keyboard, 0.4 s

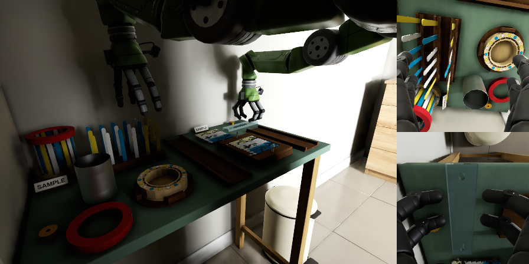R 213 259 885, 0 100 0, 58 0 -82, 45, tips 18 -31 131, 18 30 131, -18 30 131, -18 -31 130. L -161 96 518, 6 100 4, 64 -1 -77, 126, tips 18 74 146, 18 -74 147, -18 -74 147, -18 74 147. Base. Camera 280, -1 33 95, 100 4 0

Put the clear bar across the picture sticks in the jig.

L> a85 r21 s23 i3 q43 l1
